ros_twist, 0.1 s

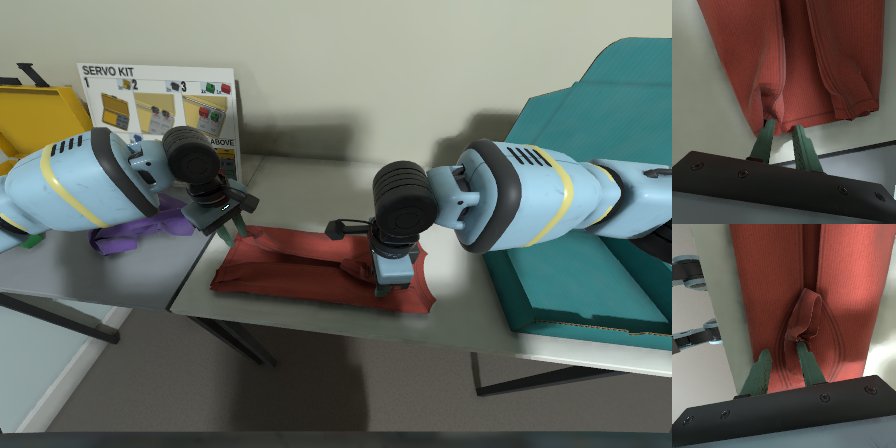R 434 -82 31, 0 -1 -100, 100 5 0, 36. L 547 228 22, 1 0 -100, -82 57 0, 26. Base. Head 0 49. Camera 231 0 424, 66 0 -75, 0 -100 0

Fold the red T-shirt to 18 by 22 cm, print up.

right_twist: {linear: {x: -0.061, y: 0.013, z: -0.001}, angular: {x: 0.00, y: 0.00, z: 0.00}}
right_gripper: {position: 0.036}
left_twist: {linear: {x: -0.038, y: 0.007, z: -0.004}, angular: {x: 0.00, y: 0.00, z: 0.00}}
left_gripper: {position: 0.026}
cmd_vel: {linear: {x: 0.000, y: 0.000}, angular: {z: 0.00}}
head: {pan: 0.00, tilt: 0.00}
